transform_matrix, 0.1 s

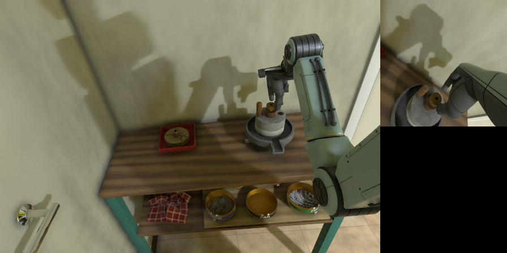R 438 -416 167, 0 0 -100, 61 -79 0, 22, tips 14 27 148, 20 84 150, 8 52 89, -13 48 80. Base. Camera 190 276 647, 55 -56 -62, -78 -61 -14
matrix: 0.793 0.609 0.000 0.438 0.609 -0.793 0.001 -0.416 0.001 0.000 -1.000 0.167; gripper: 0.022; thumb: 0.014 0.027 0.148; index: 0.020 0.084 0.150; middle: 0.008 0.052 0.089; ring: -0.013 0.048 0.080
base: 0.000 0.000 0.000

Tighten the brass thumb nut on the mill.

matrix: 0.794 0.607 0.002 0.446 0.607 -0.794 0.001 -0.403 0.002 0.001 -1.000 0.167; gripper: 0.008; thumb: 0.022 0.031 0.148; middle: 0.007 0.052 0.089
